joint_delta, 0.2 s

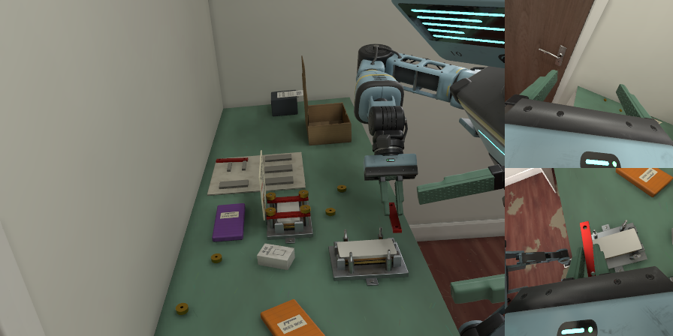R joints 133 46 -105 137 -92 38 7, 360 -30 943, 5 66 -75, 100 -7 1, 17. L joints 47 63 47 127 -108 83 31, 430 492 1230, 98 -5 -18, 0 -96 27, 110. Torso joints 371. Base. Camera 571 881 1506, 8 -90 -43, -99 -4 -11

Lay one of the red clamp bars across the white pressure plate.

R469470497431564488379495 L499498501501500501499500 B500500500
